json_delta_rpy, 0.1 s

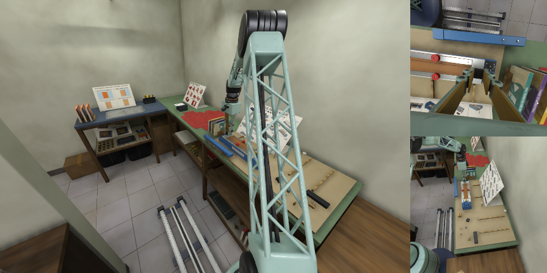R 747 -488 115, 0 1 -100, 100 -2 0, 27. Base. Camera 56 162 648, 72 -45 -53, -53 -85 0

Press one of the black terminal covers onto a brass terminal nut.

{"arm": {"position": {"x": -0.4, "y": 0.3, "z": -4.5}, "grip": 0.00}}
